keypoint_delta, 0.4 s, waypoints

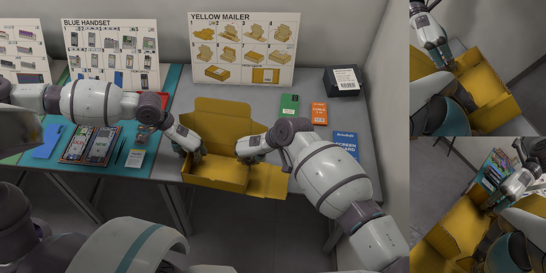R 63 934 594, 5 98 20, -97 -1 25, 0, tips 21 50 153, 29 67 154, 6 69 154. L -148 956 632, -3 100 1, -97 -3 25, 4, tips 21 -46 152, 29 -71 154, 6 -72 153. Base. Camera 986, -8 79 60, 99 10 0

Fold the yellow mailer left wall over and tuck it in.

R498506490504497515504497515t504532485i500478490m500488494 L499506501505501497496501500t502487496i500509496m500503499
